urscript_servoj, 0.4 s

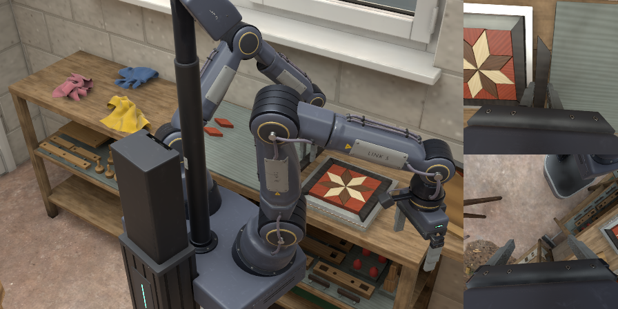R joints 47 -18 -5 108 -14 74 -24, 180 -472 301, -1 0 -100, 44 90 0, 110. L joints -23 50 -11 92 -16 45 37, 496 81 78, 0 0 -100, -16 99 0, 25. Torso joints 491. Base. Camera -657 -836 1174, 53 60 -60, 73 -68 -3
servoj([0.8282, -0.3133, -0.0918, 1.8833, -0.2506, 1.2997, -0.4273]) # right
rq_move(0) # right
servoj([-0.3998, 0.8662, -0.1876, 1.6123, -0.2830, 0.7840, 0.6456]) # left
rq_move(198) # left
set_torso([0.491])
set_base([0.000, 0.000, 0.0000])

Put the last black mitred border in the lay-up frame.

servoj([-0.4669, 0.8889, -0.0122, 1.6745, -0.4343, 0.7884, 0.2644]) # left
rq_move(216) # left
set_base([0.000, 0.000, -0.0005])
